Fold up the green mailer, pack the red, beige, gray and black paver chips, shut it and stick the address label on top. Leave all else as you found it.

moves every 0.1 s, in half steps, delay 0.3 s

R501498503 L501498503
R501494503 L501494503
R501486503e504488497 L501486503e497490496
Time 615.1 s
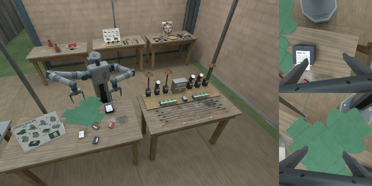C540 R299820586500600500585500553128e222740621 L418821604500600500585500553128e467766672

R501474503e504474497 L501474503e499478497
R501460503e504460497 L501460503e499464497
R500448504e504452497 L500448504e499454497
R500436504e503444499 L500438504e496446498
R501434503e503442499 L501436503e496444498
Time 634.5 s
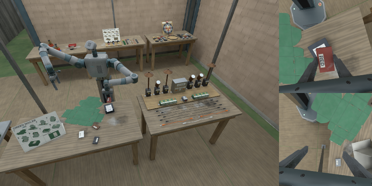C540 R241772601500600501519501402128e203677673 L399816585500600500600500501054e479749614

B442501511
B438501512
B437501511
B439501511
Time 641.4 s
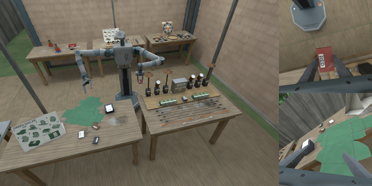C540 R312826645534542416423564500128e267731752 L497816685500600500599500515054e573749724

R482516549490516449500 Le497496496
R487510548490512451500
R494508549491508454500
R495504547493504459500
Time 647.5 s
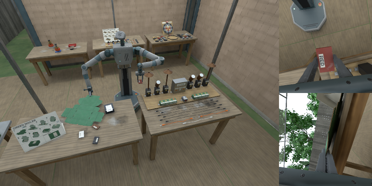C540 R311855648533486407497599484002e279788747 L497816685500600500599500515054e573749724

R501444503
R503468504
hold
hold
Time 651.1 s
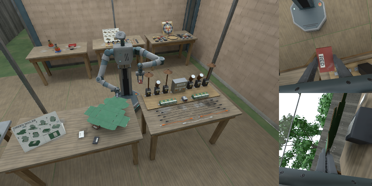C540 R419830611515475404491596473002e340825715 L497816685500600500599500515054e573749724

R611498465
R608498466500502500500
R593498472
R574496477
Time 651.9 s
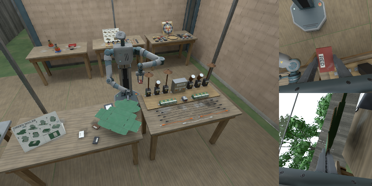C540 R457830598510477403489596476002e381824705 L498816685500600500599500515054e573749724

hold
hold
hold
R496496503
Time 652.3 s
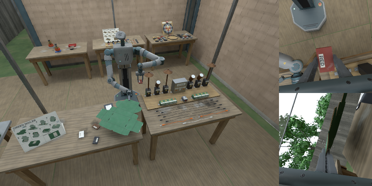C540 R461830596510477403490597476002e384823705 L497816685500600500599500515054e573749724

R495496502
hold
hold
R496496503
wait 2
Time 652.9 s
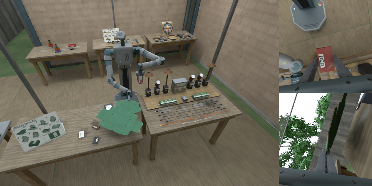C540 R461830596510477403489597476002e383823705 L498816685500600500599500515054e573749724

R509502489504504497500
R521510475509508496500
R531516465516510493500
R532520463518510492500
R523524474520506488500
R513530484523504487500
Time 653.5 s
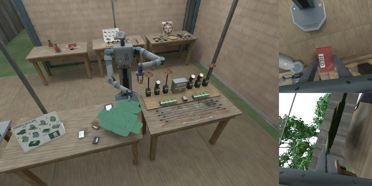C540 R462831594508479402490597479002e387822705 L497816685500600500599500515054e573749724

R503534495529502484500
R498538499533500482500
R497544501537500479500
R497550501538500480500
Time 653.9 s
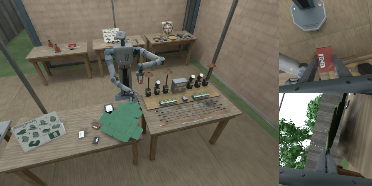C540 R467836589502492400496600492002e398819704 L498816685500600500599501515054e573749724

R497552501538500480500e502496496
R497550501537500479500
R496544500533500482500
R496538500529500484500
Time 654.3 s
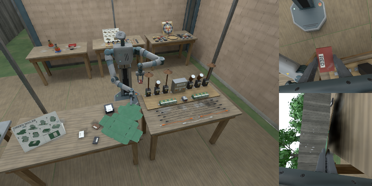C540 R467844588502513401507599513002e398820705 L497816685500600500599500515054e573749724

R497528501526500487500
R497522501519500490500
R497512501516500493500
hold
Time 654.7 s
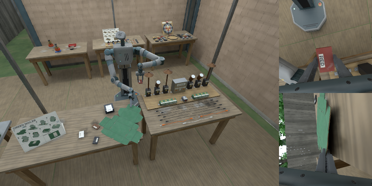C540 R467852588505533406518593533002e397820705 L498816685500600500599500515054e573749724

hold
R497500501
hold
R497500501500500500514
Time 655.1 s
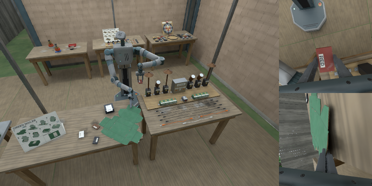C540 R467855588507541409522589541002e397819704 L498816685500600500599500515054e573749724

hold
hold
hold
hold
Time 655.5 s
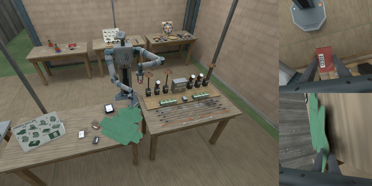C540 R467855588507541409522588541016e397819704 L498816685500600500599500515054e573749724

hold
R497496505
R496494520
R495496538
R495502559
R494506570
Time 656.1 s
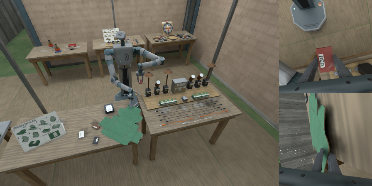C540 R467855588507541409522588541016e397819704 L498816685500600500599500515054e573749724

R492494578
R487470577
R470442568507502495500
R447426560515502490500e440518510
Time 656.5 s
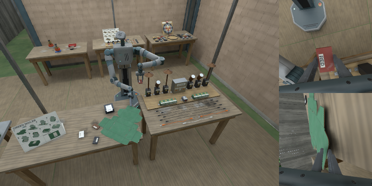C540 R466856598507541409522588542016e393824709 L498816685500600500599501515054e573749724

R420424559525502480500e423514503
R402432567532502474500e412512506
R390442574539504471500
R386446579541504470500
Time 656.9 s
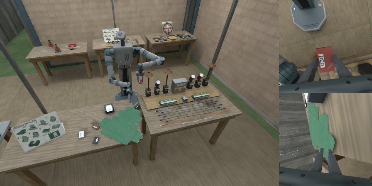C540 R460847609508545411525585546016e386830715 L498816685499600500599501515054e573749724

R386452583542504469500
R386454583542504469500
R383456584542504469500
R383456584541504470500
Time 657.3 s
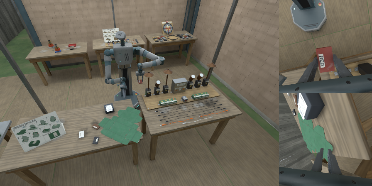C540 R442837622516562423540567563016e370832717 L497816685500600500599501515054e573749724

R382458586541502470500
R385458585542502469500e408484509
R382460586542502469500e364462503
R383458584541504470500e323434503
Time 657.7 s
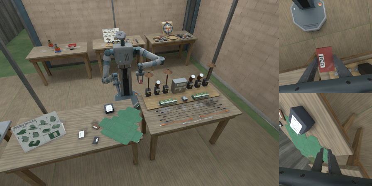C540 R422829637528575440551541575016e357833720 L497816685499600500599501515054e573749724

R387460581536504476500e309418516
R399462572528502481500e329418529
R432474549e388442525
R468484526508500493500e445470513
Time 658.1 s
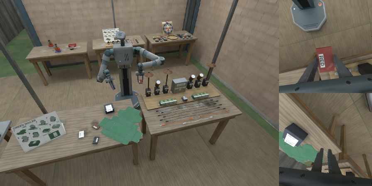C540 R402823651541581458557512581016e335828722 L497816685499600500599501515054e573749724

hold
hold
hold
hold
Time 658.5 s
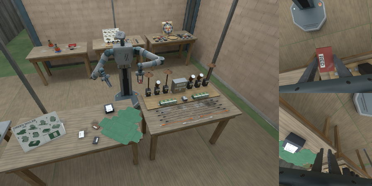C540 R391819659546582466558501581016e313817727 L497816685500600500599500515054e573749724

hold
R499498502 B499502500
B497507500
B494515501
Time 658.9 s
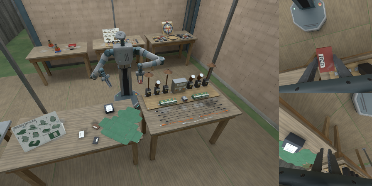C540 R391819659547582466558500581016e312817727 L497816685500600500599500515054e573749724

B491524501
B487533501
B484540501
B482546502
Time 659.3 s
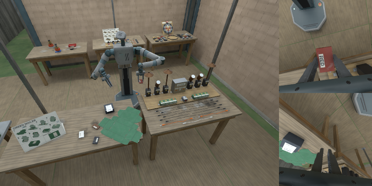C540 R394819661547582467558500581016e315817728 L500816687500600500599500516054e575749726

B480551502
B478556502
B476560502
B475563503
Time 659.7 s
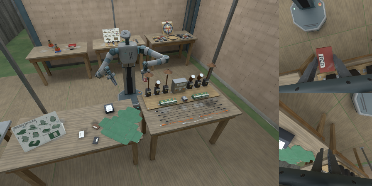C540 R412819671547582467558500582016e330817737 L518816697500600500599500516054e591749736

B474565503
B474566502
B474566502
B474565503
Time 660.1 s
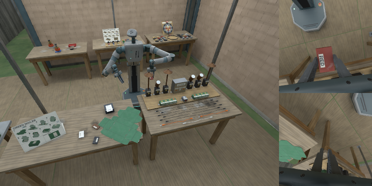C540 R437819685547582467557500582016e354817750 L543816712500600500599500517054e615749751

B475562503
B477559502
B479554502
B480549502
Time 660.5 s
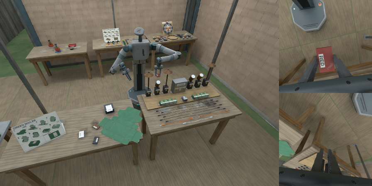C540 R461819699547582467557500582016e380817765 L567816727500600500598500517054e641749768

B483543502
B486537501
B489529501
B491521501
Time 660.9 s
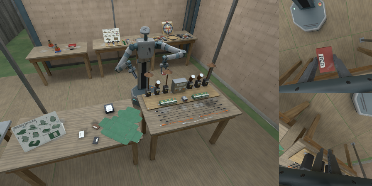C540 R486819714547582468556500583016e402817778 L591816742499600500598501518054e663749783

B495512501
B498505500
B499504500
B499508499
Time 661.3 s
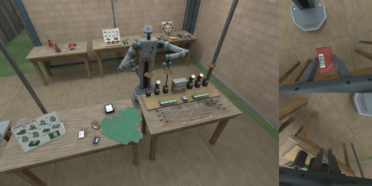C540 R497819720547582468556500583016e415817785 L602816749499600500598501518054e675749790

B498514499
B497519499
B496525500
B496530500
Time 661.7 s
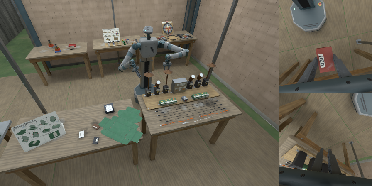C540 R498819721548582468556500583016e417817787 L603816750500600500598500518054e678749792

B495535499
B494540499
B493545499
B493549499
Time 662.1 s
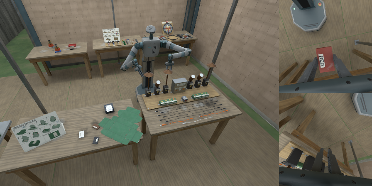C540 R507819724548582468556500583016e427817790 L613816753500600500598500518054e687749795

B493553499
B492557499
B491560498
B491563498
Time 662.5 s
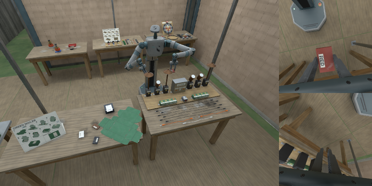C540 R527819732548582468556500583016e444817797 L633816760500600500598500518054e705749801

B491566498
B490568499
B489570499
B489572499
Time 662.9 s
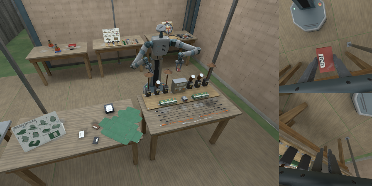C540 R552819740547582467557500582016e468817806 L657816768500600500598500517054e729749808

B490574498
B490575498
B489575498
B489574498
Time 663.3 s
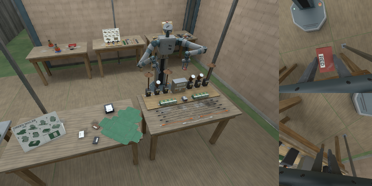C540 R580819750547582467557500582016e497817816 L686816778500600500599500517054e757749817

B489574498
B490573498
B490572499
B490571499
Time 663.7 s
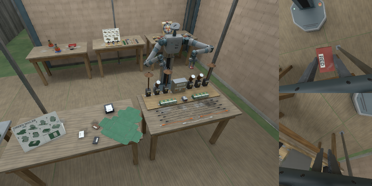C540 R611819761547582467557500582016e527817827 L717816788500600500599500516054e788749827

B490569498
B490566498
B491563499
B491560499
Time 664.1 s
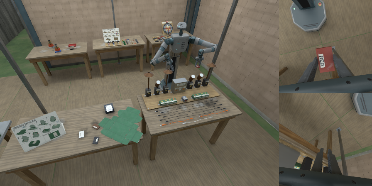C540 R636819769547582467558500582016e557817837 L742816796500600500599500516054e817749836

B492556499
B492552499
B493548499
B494544498
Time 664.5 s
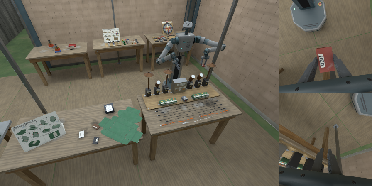C540 R662819778547582466558500581016e583817846 L768816804500600500599501515054e843749844

B495540499
B495535499
B495529499
B496524499
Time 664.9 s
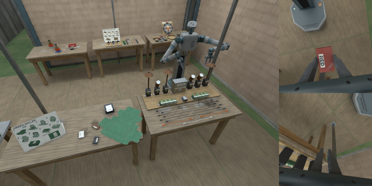C540 R684819785546582466559500581016e603817853 L790816811499600500599501515054e863749849

B497519500
B498514500
B499508500
hold
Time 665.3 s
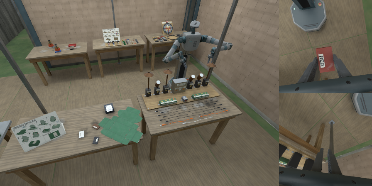C540 R695819789546582466559500581016e615817857 L802816814499600500599501515054e876749853

B500504497
B500509493
B500516488
B500522484
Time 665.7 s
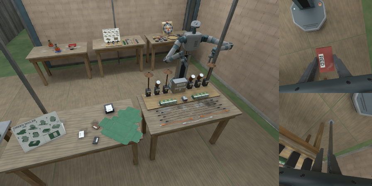C540 R698819790546582466559500581016e619817858 L804816815499600500599501515054e880749854

B500529479
B500535475
B500540471
B500544468
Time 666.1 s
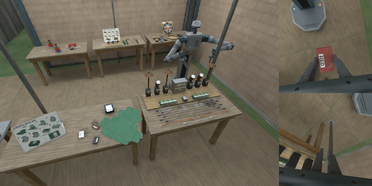C540 R699819793545582464562500579016e623817863 L807816814500600500599500511054e883749851

B501549464
B501553461
B501558457
B501562455
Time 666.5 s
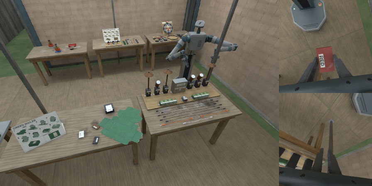C540 R705819799542582460569500573016e634817875 L813816810500600500600500502054e892749841

B502565452
B502567450
B502570448
B502572447
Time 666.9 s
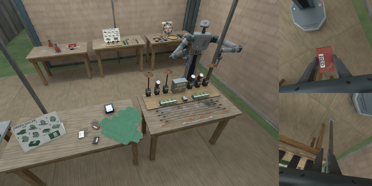C540 R712819806537582456576500565016e652817891 L821816805500600500600500491054e904749825

B503574446
B503575446
B502575445
B502574445
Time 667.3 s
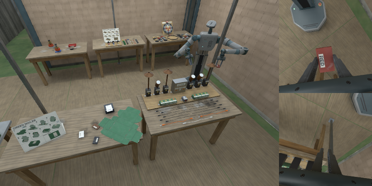C540 R724819815529582450586500550016e677817907 L832816795500600500596500474054e915749803

B502574446
B503573447
B502571448
B502568449
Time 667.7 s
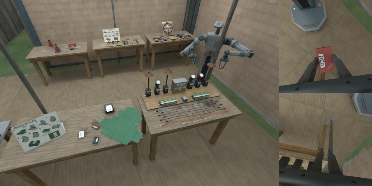C540 R738819821520582446593500536016e706817920 L840816784500600500591500458054e924749778

B502566451
B502563454
B501560456
B501556459
